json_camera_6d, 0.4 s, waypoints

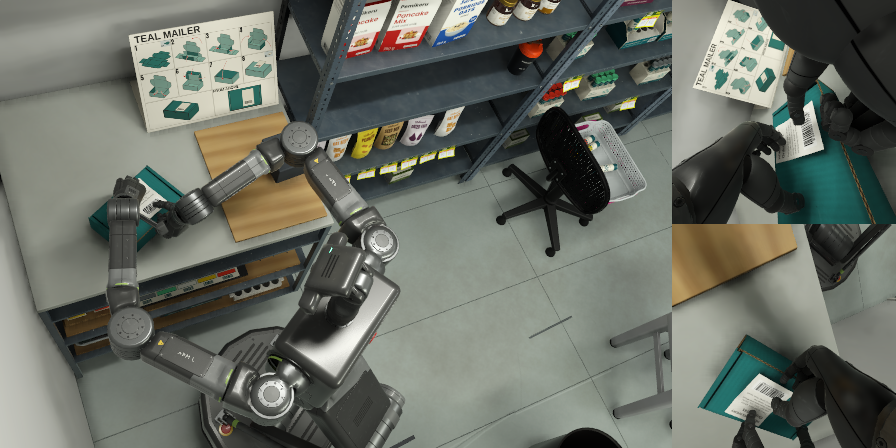R -475 -36 1779, -80 -32 51, 12 74 66, 11, tips 15 29 124, 15 68 126, 7 43 74, -10 40 66, -21 39 60. L -562 -51 1776, -52 29 81, -27 84 -47, 74, tips 15 -3 124, 21 -93 125, 4 -91 126, -13 -91 122, -27 -91 108. Base. Camera 2620, 22 -41 -88
{"right": {"position": [-0.475, -0.036, 1.779], "rotation": [0.589, -0.590, 0.552, 0.124, 0.741, 0.661], "gripper": 0.011, "thumb": [0.015, 0.029, 0.124], "index": [0.015, 0.068, 0.126], "middle": [0.007, 0.043, 0.074], "ring": [-0.010, 0.040, 0.066], "little": [-0.021, 0.039, 0.060]}, "left": {"position": [-0.562, -0.051, 1.776], "rotation": [0.813, 0.462, 0.353, -0.270, 0.838, -0.475], "gripper": 0.074, "thumb": [0.015, -0.003, 0.124], "index": [0.021, -0.093, 0.125], "middle": [0.004, -0.091, 0.126], "ring": [-0.013, -0.091, 0.122], "little": [-0.027, -0.091, 0.108]}, "base": [0.000, 0.000, 0.000]}

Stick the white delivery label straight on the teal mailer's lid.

{"right": {"position": [-0.468, -0.033, 1.776], "rotation": [0.590, -0.589, 0.552, 0.126, 0.742, 0.658], "gripper": 0.011, "thumb": [0.015, 0.029, 0.124], "index": [0.014, 0.066, 0.126], "middle": [0.007, 0.043, 0.074], "ring": [-0.010, 0.040, 0.066], "little": [-0.021, 0.039, 0.060]}, "left": {"position": [-0.565, -0.044, 1.785], "rotation": [0.812, 0.468, 0.349, -0.257, 0.823, -0.506], "gripper": 0.075, "thumb": [0.015, -0.003, 0.124], "index": [0.023, -0.096, 0.125], "middle": [0.004, -0.090, 0.126], "ring": [-0.013, -0.091, 0.122], "little": [-0.028, -0.093, 0.108]}, "base": [0.000, 0.000, 0.000]}
